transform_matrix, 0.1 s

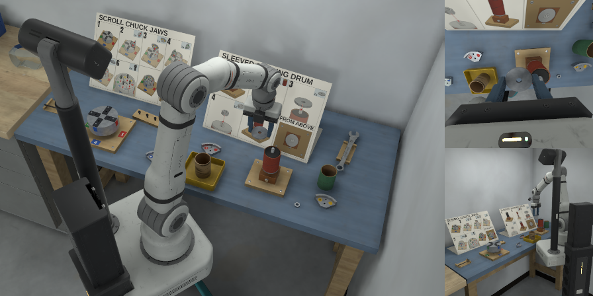R 477 112 1065, 0 1 -100, 60 -80 0, 53. Base. Camera -233 -716 2203, 37 55 -75, 84 -55 1
matrix: 0.803 0.596 0.002 0.477 0.596 -0.803 0.008 0.112 0.006 -0.005 -1.000 1.065; gripper: 0.053
base: 0.000 0.000 0.000

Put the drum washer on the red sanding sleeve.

matrix: 0.675 0.738 0.005 0.486 0.738 -0.675 0.000 0.075 0.004 0.003 -1.000 1.065; gripper: 0.043
